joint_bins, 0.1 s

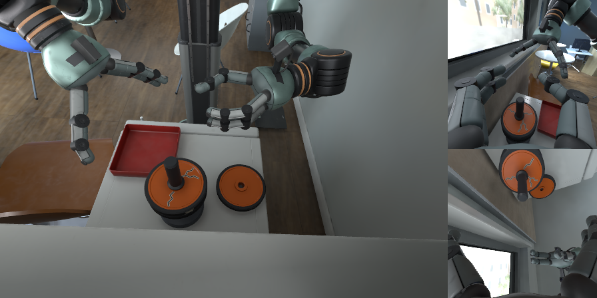R joints 55 -7 66 29 -102 -144, 686 -51 386, 20 55 -81, -94 34 0, 126, tips 0 -102 125, 12 100 130, -12 100 130. L joints 36 8 73 87 -75 22, 673 80 422, 34 -94 -7, -94 -34 0, 55, tips 0 37 146, 12 -35 147, -12 -35 147. Torso joints 901. Base. Camera 949 89 677, -57 5 -82, -1 100 7

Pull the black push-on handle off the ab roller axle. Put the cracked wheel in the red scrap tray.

128 128 127 128 129 128 255 128 128 128 128 128 128 128 128 128 128 128 127 128 128 127 112 128 128 128 128 128 128 128 128 128 128 128 128 128
